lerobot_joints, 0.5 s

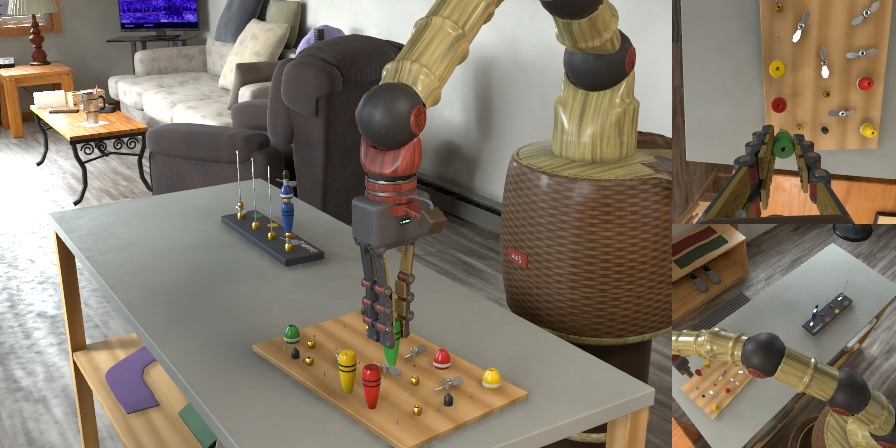R joints -32 49 14 57 0 59 108, 685 411 145, 0 0 -100, -97 -24 0, 22. Torso joints 288. Base. Camera 1148 1339 628, -37 -88 -31, -92 39 -3
{"j1.pos": -32.1, "j2.pos": 49.3, "j3.pos": 14.4, "j4.pos": 57.3, "j5.pos": -0.1, "j6.pos": 58.5, "j7.pos": 108.5, "grip.pos": 17, "t1.pos": 287.5, "forward.pos": 0.0, "left.pos": 0.0, "turn_left.pos": 0.0}

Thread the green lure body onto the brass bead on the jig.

{"j1.pos": -25.7, "j2.pos": 36.7, "j3.pos": 16.8, "j4.pos": 67.8, "j5.pos": -0.1, "j6.pos": 58.7, "j7.pos": 102.1, "grip.pos": 0, "t1.pos": 287.4, "forward.pos": 0.0, "left.pos": 0.0, "turn_left.pos": 0.0}
